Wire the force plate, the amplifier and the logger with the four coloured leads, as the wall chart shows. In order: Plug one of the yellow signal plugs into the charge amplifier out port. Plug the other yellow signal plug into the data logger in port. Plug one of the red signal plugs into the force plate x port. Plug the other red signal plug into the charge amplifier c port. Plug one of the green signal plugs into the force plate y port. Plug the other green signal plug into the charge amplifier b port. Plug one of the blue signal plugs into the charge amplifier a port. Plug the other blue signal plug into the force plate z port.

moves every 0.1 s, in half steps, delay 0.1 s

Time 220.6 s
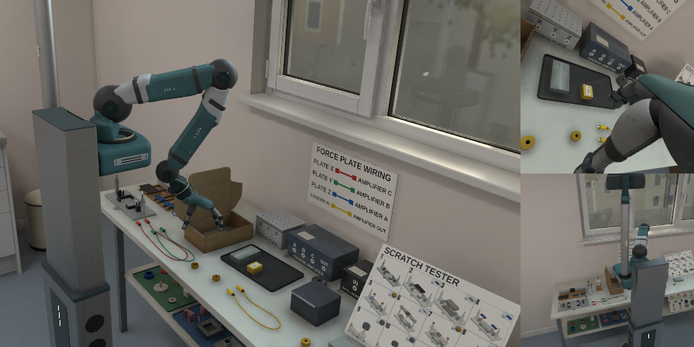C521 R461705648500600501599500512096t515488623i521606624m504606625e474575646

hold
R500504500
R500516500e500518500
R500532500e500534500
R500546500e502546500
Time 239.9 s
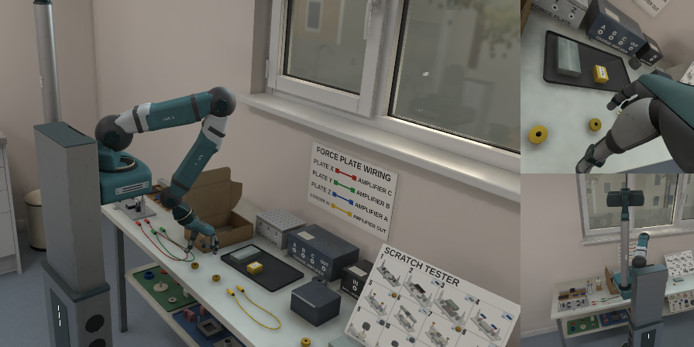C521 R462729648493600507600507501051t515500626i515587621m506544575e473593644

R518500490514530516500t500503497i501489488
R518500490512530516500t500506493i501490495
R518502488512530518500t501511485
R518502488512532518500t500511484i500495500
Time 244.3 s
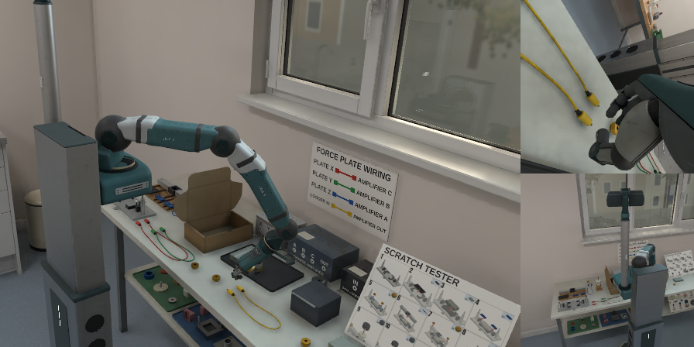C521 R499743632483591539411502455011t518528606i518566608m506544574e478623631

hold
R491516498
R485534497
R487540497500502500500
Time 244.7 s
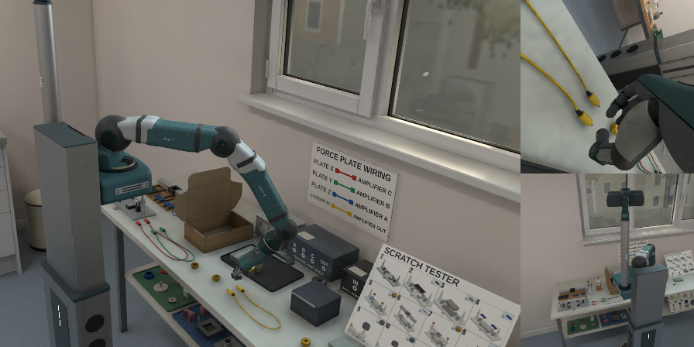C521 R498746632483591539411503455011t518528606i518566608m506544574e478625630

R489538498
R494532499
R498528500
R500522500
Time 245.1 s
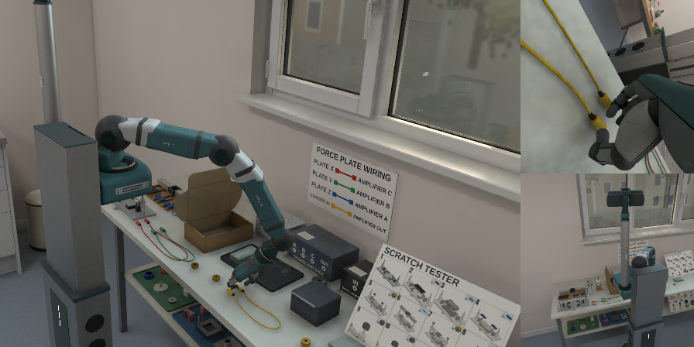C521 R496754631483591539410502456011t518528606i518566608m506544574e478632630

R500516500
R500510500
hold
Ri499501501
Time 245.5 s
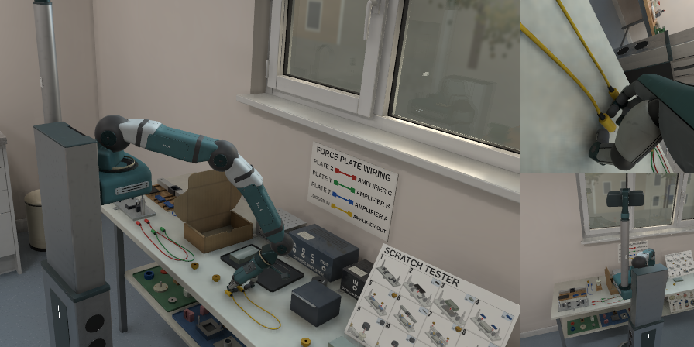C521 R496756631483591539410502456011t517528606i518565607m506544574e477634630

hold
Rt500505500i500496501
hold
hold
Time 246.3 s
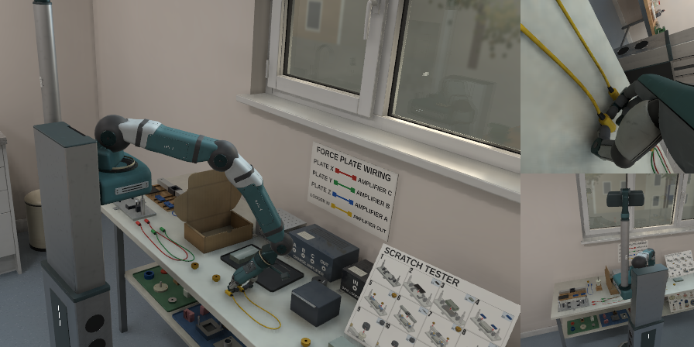C521 R496756631483591539410502456004t517533606i518561607m506544574e478634630

Rt501502498i501497499m500500498
Rt501506496i501494497m500500497
Rt501507497m500500497
Rt500507498i501493498m500500497
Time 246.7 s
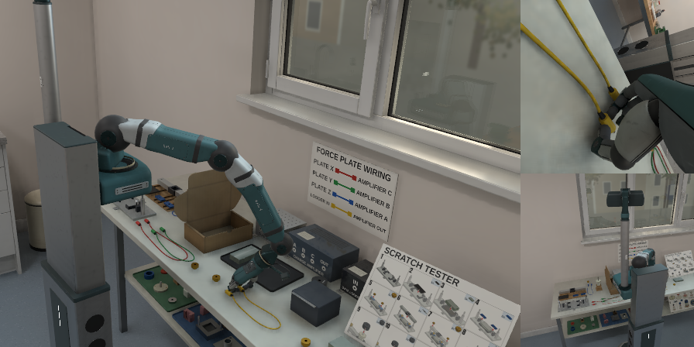C521 R496756631483591539410502456002t518535605i518560606m506544572e478634630

Ri501493497m500500497
Ri501492497m500500497
Rm500500497
Rm500500497
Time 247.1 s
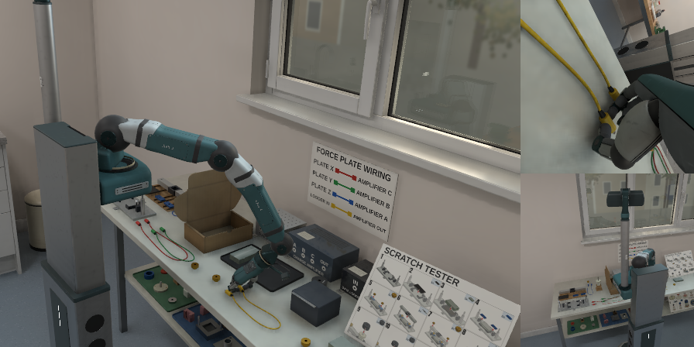C521 R496756631483591539410502456001t518536605i518560607m506544568e478634630

R500502498
R500492498m500500497
R502478500
R504462499504496499500t500504498i501493496m500501498
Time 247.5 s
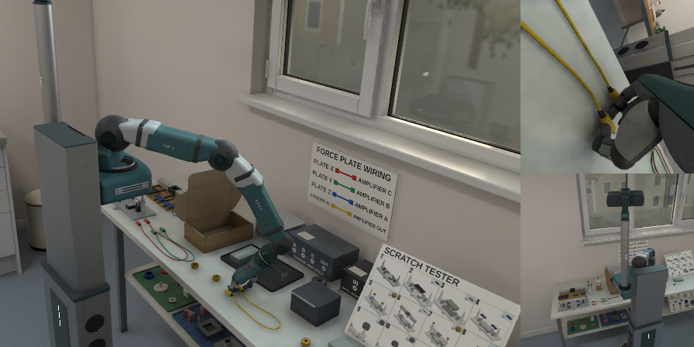C521 R496755631483591539410502456001t518535605i518559608m506544565e478631630

R504452499507492496500t500502500i501495498m500501498
R508454500511488496500t500501500i501496498m500501499
R514462499515482495500t500503499i501495497
R516474499519478492500t500504498
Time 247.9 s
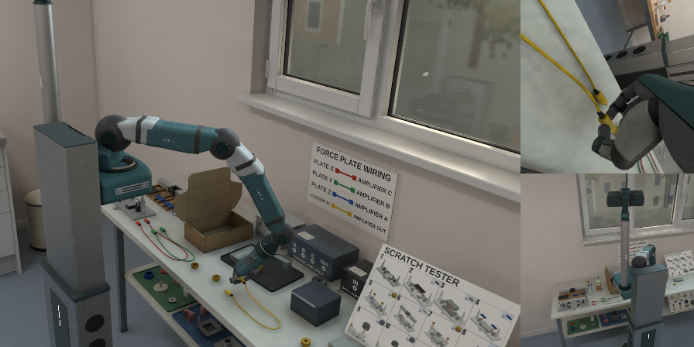C521 R498745631483588544414508450003t518534606i518559608m506545563e478621629

R518480500523476491500
R520486500523474491500t500502499i501497498
R520490500522472489500
R520494500522472489500
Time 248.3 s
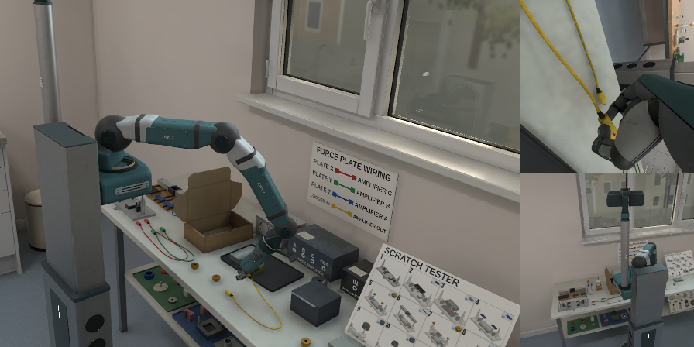C521 R502741632479581554426523437003t518534606i519559607m506545563e478618628

R520496500520472490500m500500501
R520498500520472490500
R520500500518472488500
R520500500518472488500
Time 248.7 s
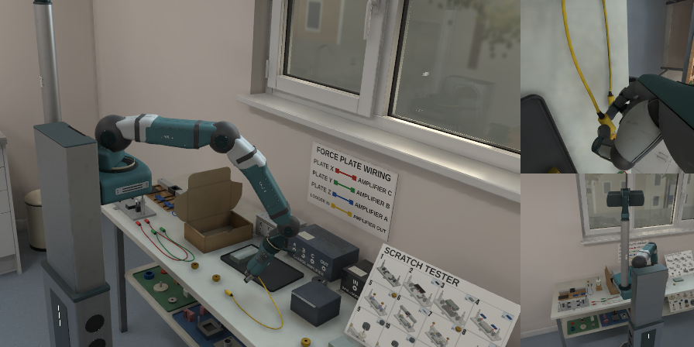C521 R506740632473574561444540427003t518534606i519559607m506545564e478618627

R521498502518472490500
R521500502518470490500
R521500502516470490500
R520500500516470490500
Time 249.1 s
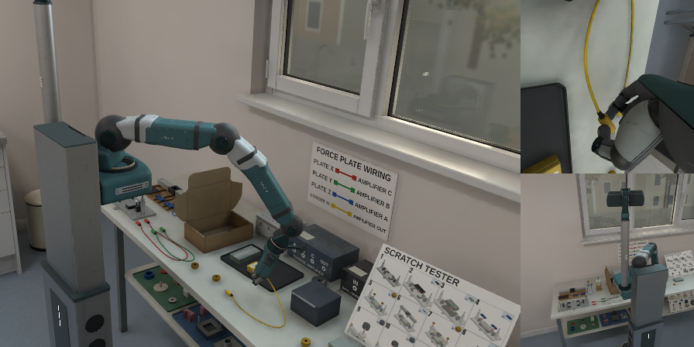C521 R510740633464568564465554423003t518534606i519559607m506545564e478620627

R518500500516470490500
R521498502516468488500
R521498502514468489500
R521500502514470491500
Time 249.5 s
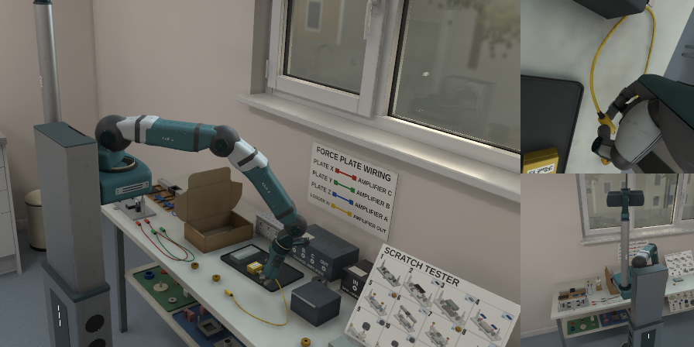C521 R515739633454563562488565425003t518534606i519559607m506545564e478622627

R521500502514468491500
R519498502514468489500
R519498502512468489500
R519498504512468491500
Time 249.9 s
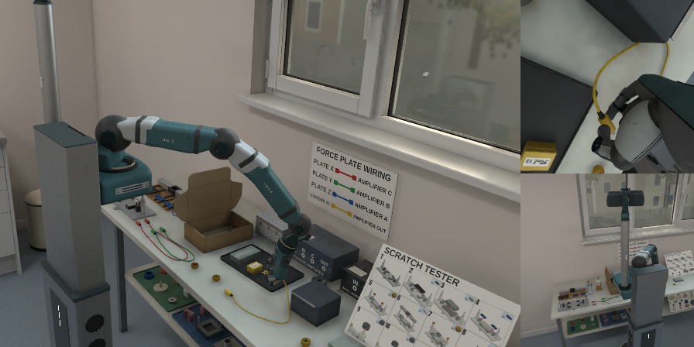C521 R519739633443561556511572432003t518534606i519559607m506545564e478624628

R521498504512468491500
R519498502510468492500
R519498502510468492500
R519498502510466492500
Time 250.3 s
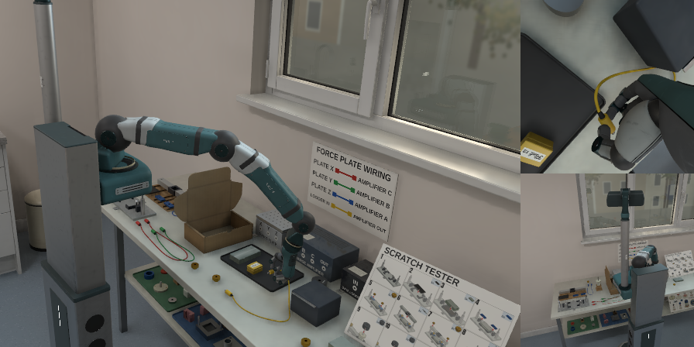C521 R523739634434560546531577444003t518534606i519559607m506545564e478627629

R519498504510466492500
R519500504510466490500
R517498504508466490500
R517496504509466492500
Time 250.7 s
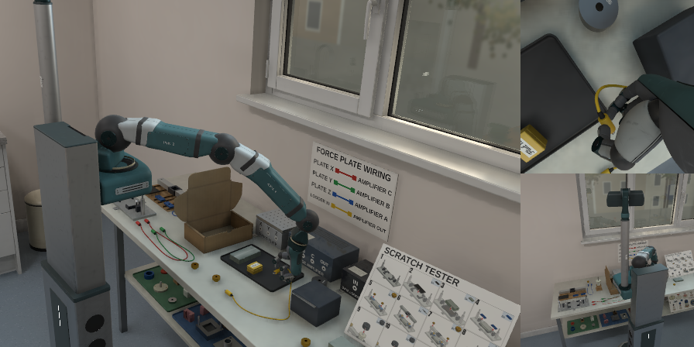C521 R527739634428562532549578460003t518534606i519559607m506545564e478629630

R519498504509466492500
R517498504509466492500
R517498504507468492500
R515498503507470492500
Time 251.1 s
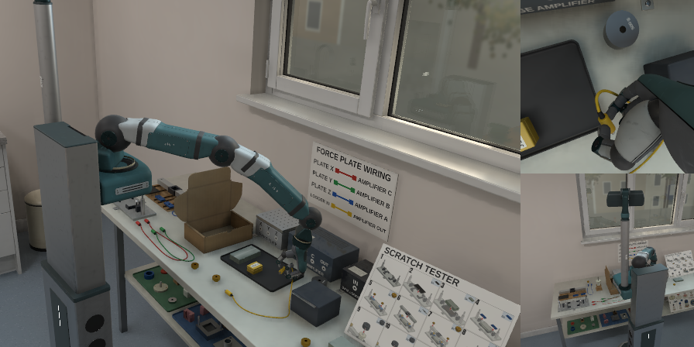C521 R530738635425564516561576480003t518534606i519559607m506545564e478631632

R513498503505472493500
R513498503505476493500
R509498502503482495500
R507498503502486498500
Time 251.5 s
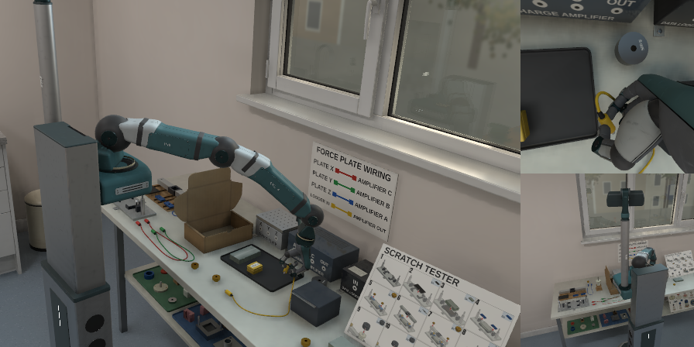C521 R533738635427568504568573496003t518534606i519559607m506545564e478632633

R504500501502488498500
R502500502
hold
hold
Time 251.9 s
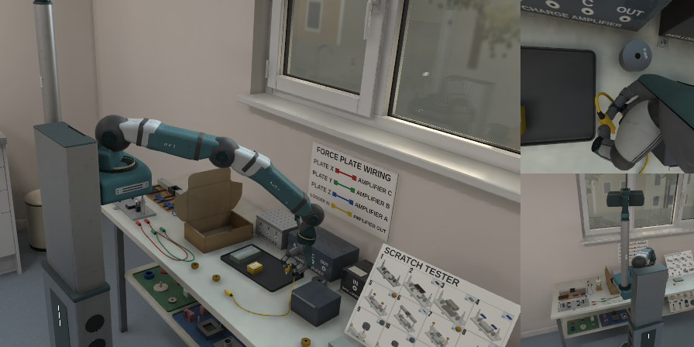C521 R534738635427569500569573501003t518534606i519559607m506545564e478632633

hold
R502500500500496500500
R504500501502490498500
R506500501502486498500
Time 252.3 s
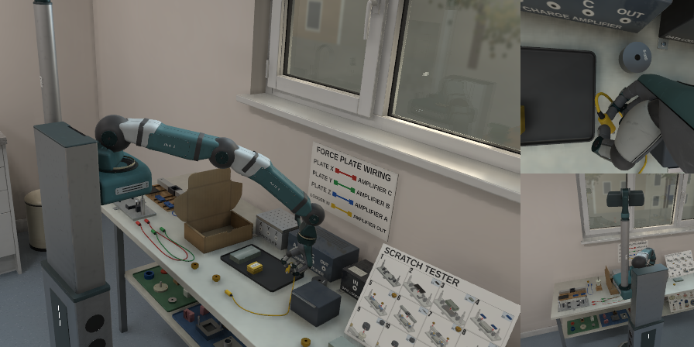C521 R535738635428569498569572504003t518534606i519559607m506545564e478633634

R509498502503482495500
R509498504503478495500
R511496504503474495500
R513498503503470493500
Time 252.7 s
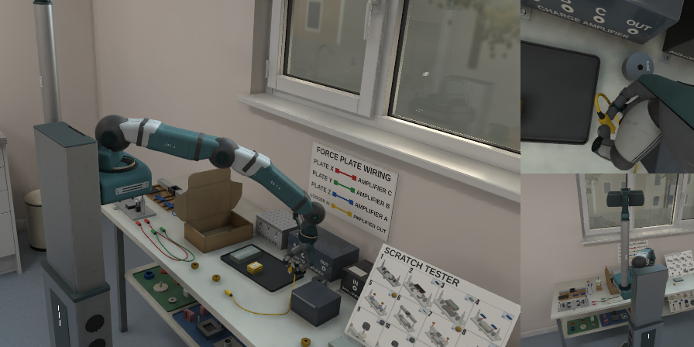C521 R537737636431572488570570517003t518534606i519559607m506545564e478633634

R515498505502468491500
R515498505503466493500
R515498505503464493500
R513498505502464491500
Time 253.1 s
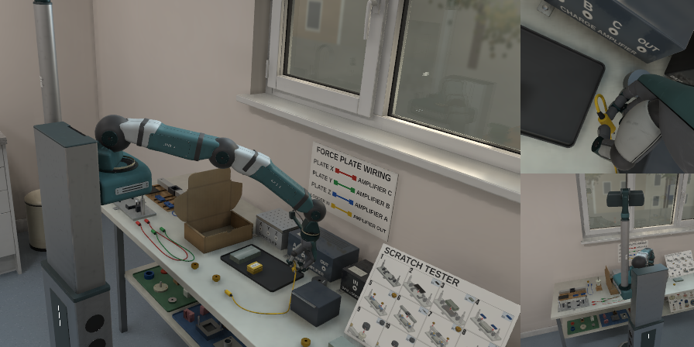C521 R541737636441576473566565536003t518534606i519559607m506545564e478634636

R513496505502464491500
R513496505500466492500
R515496505500466492500
R515498503501464494500
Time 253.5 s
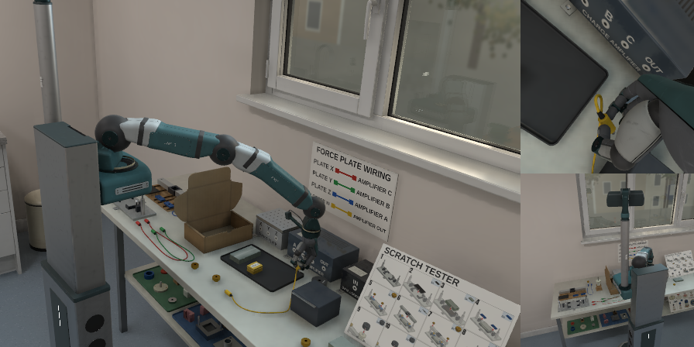C521 R544737637455579459558561554003t518534606i519559607m506545564e478631638

R513498503500464492500
R513498505500466492500
R513496505498466492500
R513498503498464492500
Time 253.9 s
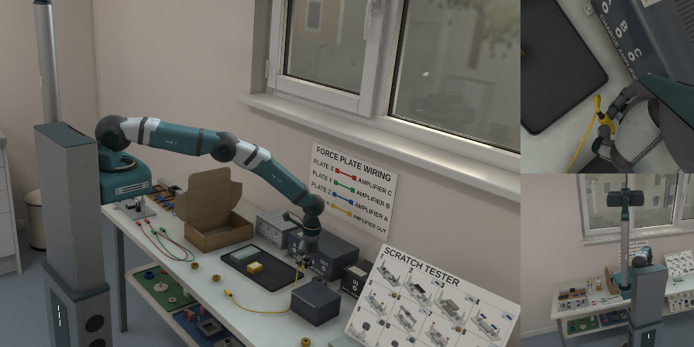C521 R548736637472581449545558568003t518534606i519559607m506545564e478629639

R513498501498464492500
R515498503498464492500
R513498503496466493500
R513498503496466493500
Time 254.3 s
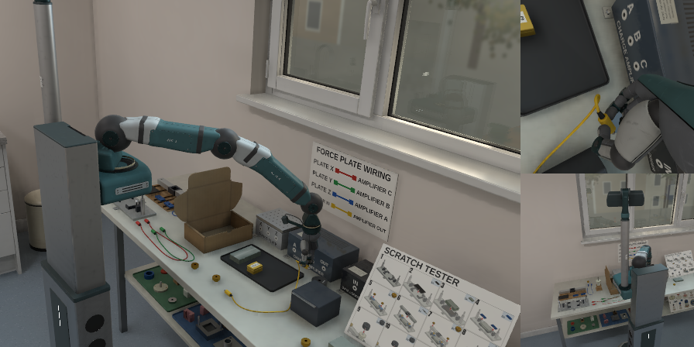C521 R552736637492581443528557577003t518534606i519559607m506545564e478627640

R513498503496464493500
R515498503496464491500
R513500501496466491500
R513500501494466493500
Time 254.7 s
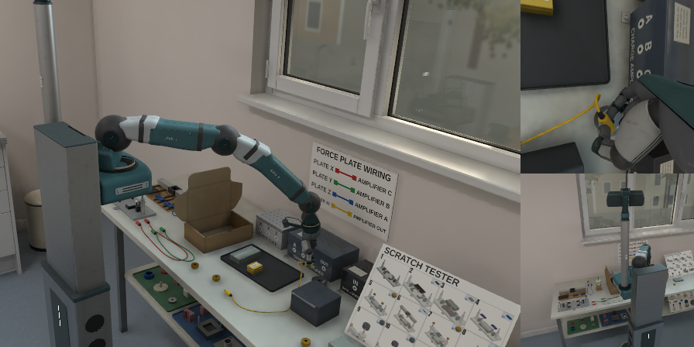C521 R556736638513579441510558581003t518534606i519559607m506545564e478624641

R513498501494466493500
R515498501494466491500
R515498501494466491500
R515500501492466491500
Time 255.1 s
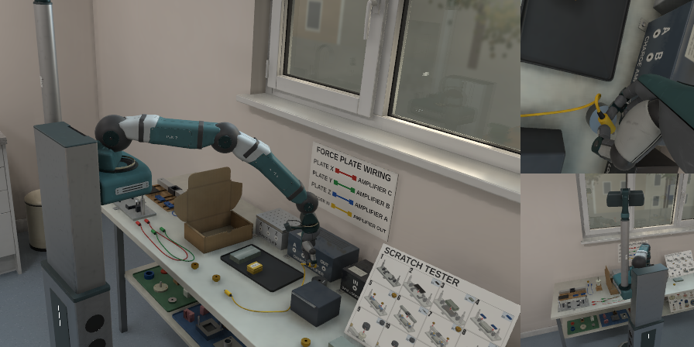C521 R560735638533575443493562578003t518534606i519559607m506545564e478622642

R515500501492466491500
R514502499492466491500
R514504499490466490500
R515506501490466490500
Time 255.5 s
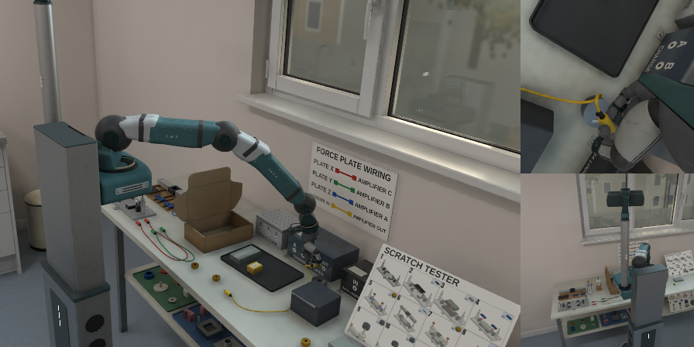C521 R564735639553569450478568570003t518534606i519559607m506545564e478622642

R515506501490468492500
R515510501490470492500
R515514501491474494500
R515518503492478493500
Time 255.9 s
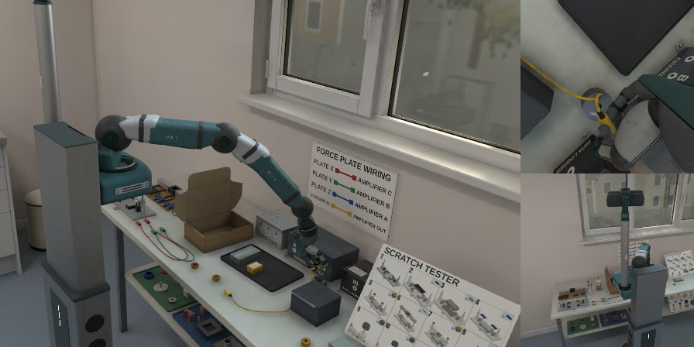C521 R568737639567562459467574558003t518534606i519559607m506545564e478624642

R513522503495484495500
R509526504497490497500
R507526505
R505514503500498500500
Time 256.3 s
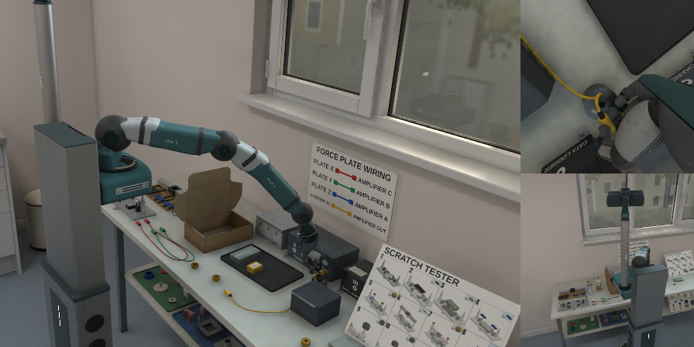C521 R570743640572559463464577553003t518534606i519559607m506545564e478632642

R500504500
hold
hold
R495506513502498498500
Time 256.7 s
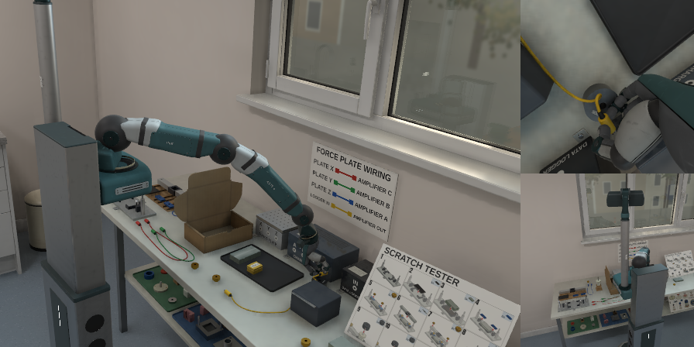C521 R570743640572559463464577553003t518534606i519559607m506545564e478633642

R487512527501498496500
R483514536501496494500
R482520539501496494500t500505498i500497499
R491516533501498496500t500504498i500497499m500500499
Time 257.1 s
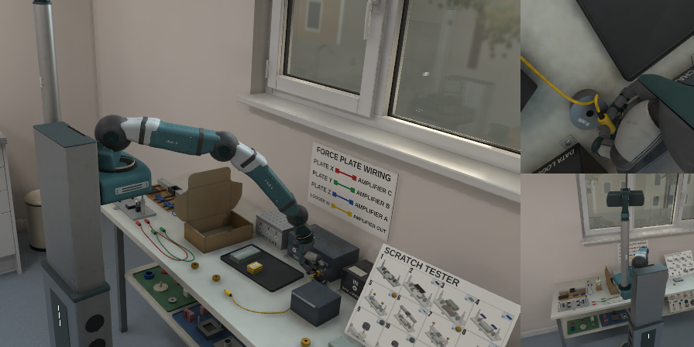C521 R567746647575557466466577553003t518534606i519559607m506545564e477631645

R496508528501498496500
R499504516
R504500509500498500500m500500501
R506500507
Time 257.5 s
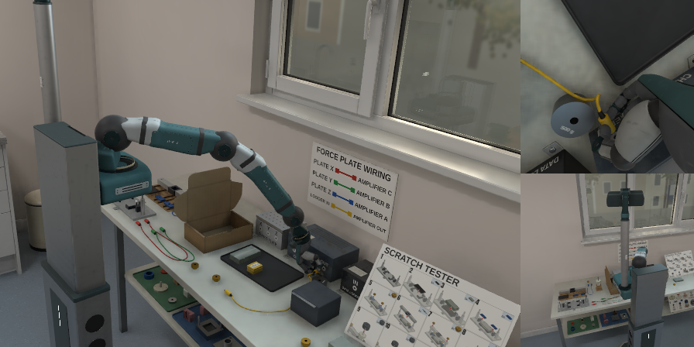C521 R567747651576556467466578553003t518534606i518559607m506545563e477632647

R505500505
R505500503
R505500503
R505500505
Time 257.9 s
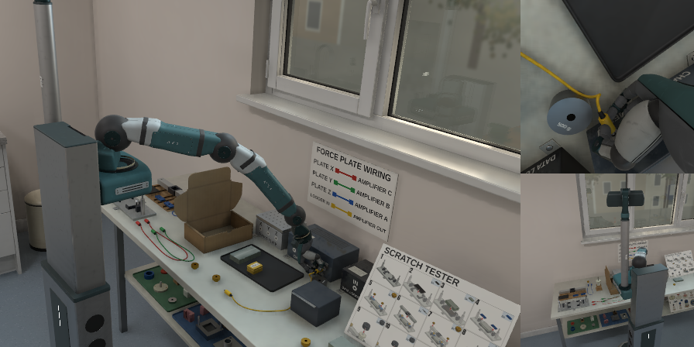C521 R568747652576556467466578553003t518534606i518559607m506545564e477634648

R505498505
hold
R502500502t500504499i501495498m500500499
Rt500505499
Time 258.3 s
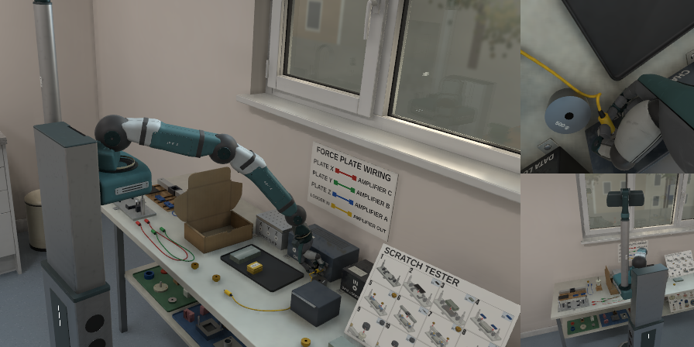C521 R569747653576556467466577553003t518534605i518559607m506545564e477634648

Rt500506498i501494497
Rt500508497i502492496
R506498501t500512494i502488493
R509496502t500513493i502487492
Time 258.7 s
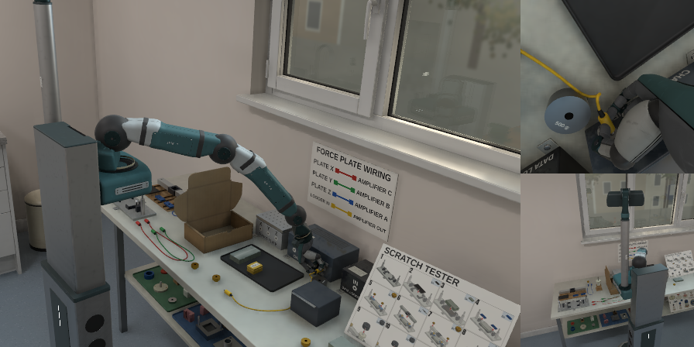C521 R569747653576556467465577553002t518535606i518559607m506545563e477635648

R511494504
R511496504i502486492
R507500505500498500500t501512494i497488493
R509500506
